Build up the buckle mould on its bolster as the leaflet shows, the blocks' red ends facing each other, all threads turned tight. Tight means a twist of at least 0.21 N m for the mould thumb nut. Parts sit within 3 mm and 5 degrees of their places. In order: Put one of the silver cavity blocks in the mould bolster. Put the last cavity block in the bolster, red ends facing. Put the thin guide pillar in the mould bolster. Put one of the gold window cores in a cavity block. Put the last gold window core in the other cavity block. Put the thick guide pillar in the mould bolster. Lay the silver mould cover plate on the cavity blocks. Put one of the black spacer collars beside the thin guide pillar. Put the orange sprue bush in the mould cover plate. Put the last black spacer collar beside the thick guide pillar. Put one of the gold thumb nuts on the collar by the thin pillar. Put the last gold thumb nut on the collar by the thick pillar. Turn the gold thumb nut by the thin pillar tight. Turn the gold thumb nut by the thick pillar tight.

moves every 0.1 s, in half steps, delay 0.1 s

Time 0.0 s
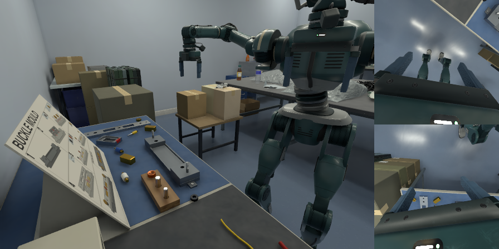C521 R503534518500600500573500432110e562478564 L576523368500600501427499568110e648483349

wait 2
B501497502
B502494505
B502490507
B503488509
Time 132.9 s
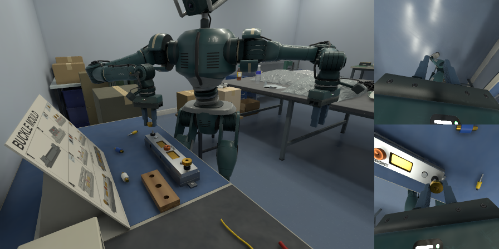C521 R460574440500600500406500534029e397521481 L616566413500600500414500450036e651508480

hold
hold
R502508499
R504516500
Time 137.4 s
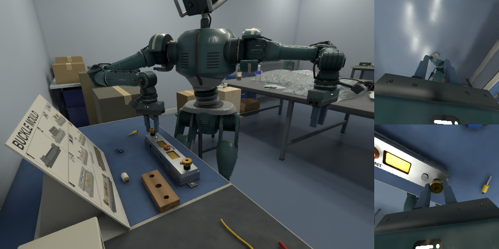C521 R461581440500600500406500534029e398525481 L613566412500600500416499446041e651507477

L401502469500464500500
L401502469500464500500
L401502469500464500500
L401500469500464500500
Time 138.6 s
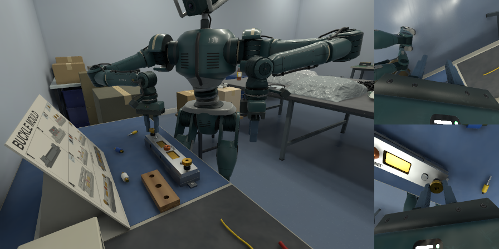C521 R461581440500600500406501534029e398525481 L549567392501600500481500402045e620499411

L402502471501464502500
L401502469500464500500
L403502469498466501500
L403502469498466501500
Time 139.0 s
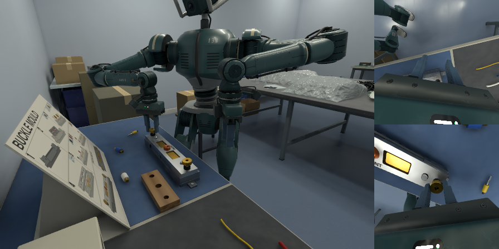C521 R461581440500600500406500533029e398525481 L527567386500600501507501400045e600499400

L403502469498464501500e401498480
L403502469498464501500
L408500471498468501500
L443500482498480501500
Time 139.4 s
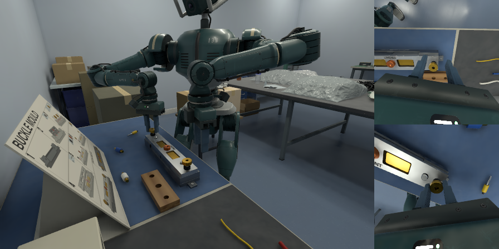C521 R461581440500600500406500534029e398525481 L506568379500600501533500406045e578500396

hold
L501502497
hold
L500504500
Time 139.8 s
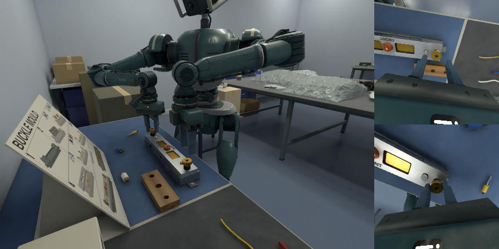C521 R461581440500600500406500533029e398525481 L499568377500600500542500409045e571501395

L499520498
L497538497
L495546498
L497542499
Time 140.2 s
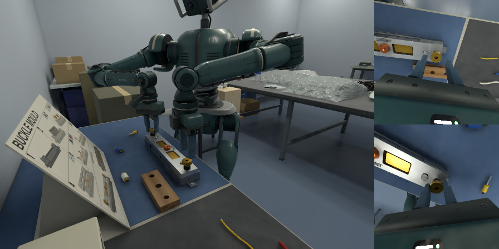C521 R461581440500600500406500534029e398525481 L498572377500600500541500409045e570503395

L499530498
L499518498
hold
hold
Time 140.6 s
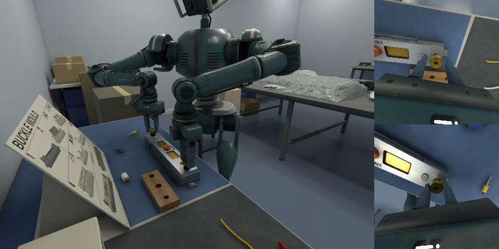C521 R461581440500600500406500533029e398525481 L498579377500600500541500409045e569506396

hold
L500500500500458500500
L500500500500416500500
L500500500498402501500
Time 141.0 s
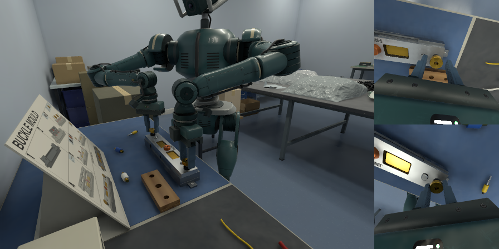C521 R461581440500600500406500533029e398525481 L498579377500600500552500414045e569507396

L500500500498402501500
L500500500500400500500
L500500500500400500500
L498500501498400501500e500494500
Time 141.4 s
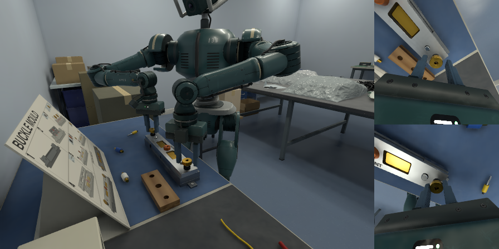C521 R461581440500600500406500533029e398525481 L498579377500600500596500472045e569507396

L498500501498400501500
L497500499500400500500
L500500500500400500500
L500502500498400501500
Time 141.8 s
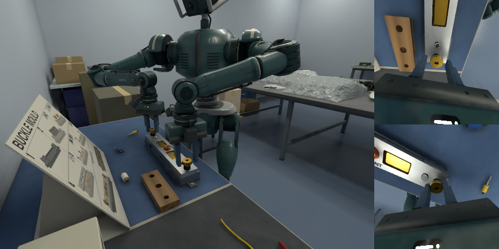C521 R461581440500600500406500534029e398525481 L498579377500600500589500545045e569506396

L500500500498408501500
L500500500501442502500
hold
L500502500500498500500
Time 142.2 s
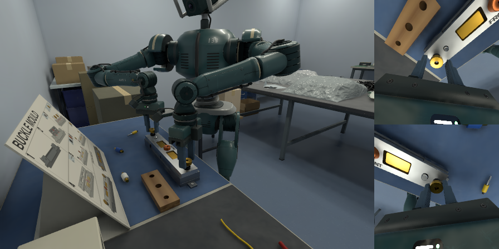C521 R461581440500600500406501533029e398525481 L498579377500600500546500589045e569507396

L498500501499500498460
L498500501500500500460
L499500498500500500462
hold
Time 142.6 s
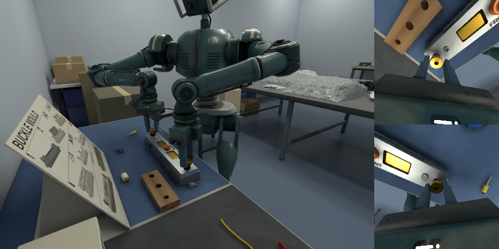C521 R461581440501600500406501533029e398525481 L498579377500600500545500589030e569507396

hold
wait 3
R497502499501540502500 L502500499500546500500
R497502499501580502500 L502500499502592499500
R497502499500594500500 L502500499501610497500e496496500
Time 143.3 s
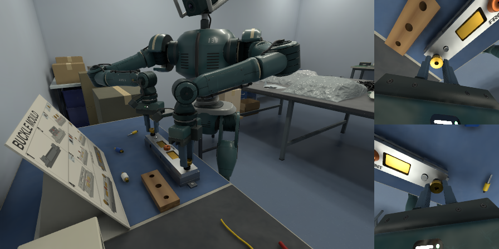C521 R461581440500600500410500544029e398526481 L498579377500600500556500583029e569507396

R497502499501596502500 L502500499501610497500
R497502499501596502500 L502500499501610497500
R497502499500596500500 L502500499501612497500
R497502499502596499500 L502500499501610497500
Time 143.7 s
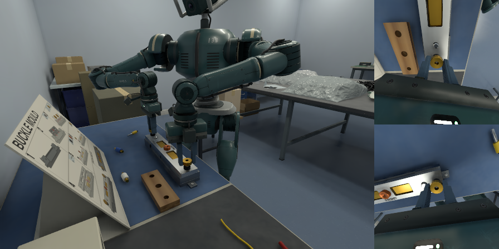C521 R462581440500600499460501592029e399529482 L498579377499600500599501515029e569507396

R496502500503596501500e503510503 L502500499501610497500
R496502500501596502500 L502500499501610497500
R496502500503596501500 L502500499499610498500
R496502500503596501500 L502500499499610498500
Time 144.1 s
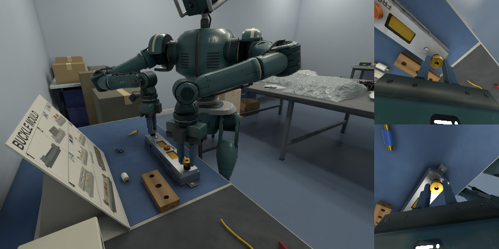C521 R462581440500600499529501596029e400531483 L498579377499600500578501438029e569507396

R496502500503596501500 L502500499499610498500
R496502500501598502500 L502500499499612498500
R496502500500598500500 L502502499498612496500
R496502500502598499500 L502502499499612498500
